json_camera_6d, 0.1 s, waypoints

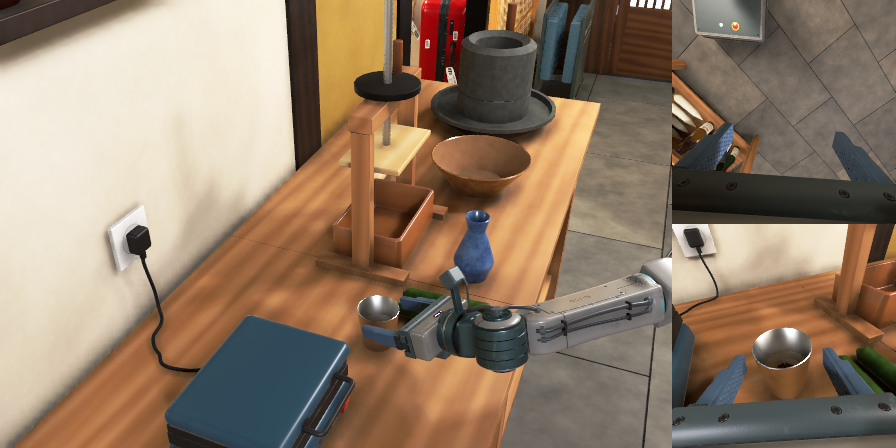R 86 150 1105, -67 -5 74, 69 -41 60, 84. L 616 243 340, 3 84 54, 35 50 -79, 110. Camera 789, -2 -84 -54
{"right": {"position": [0.086, 0.150, 1.105], "rotation": [-0.268, -0.912, -0.309, 0.688, -0.406, 0.602], "gripper": 0.084}, "left": {"position": [0.616, 0.243, 0.340], "rotation": [0.935, -0.212, 0.283, 0.352, 0.499, -0.791], "gripper": 0.110}}

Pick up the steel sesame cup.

{"right": {"position": [0.060, 0.161, 1.144], "rotation": [-0.274, -0.915, -0.297, 0.692, -0.402, 0.600], "gripper": 0.084}, "left": {"position": [0.616, 0.243, 0.341], "rotation": [0.935, -0.211, 0.284, 0.353, 0.499, -0.792], "gripper": 0.110}}
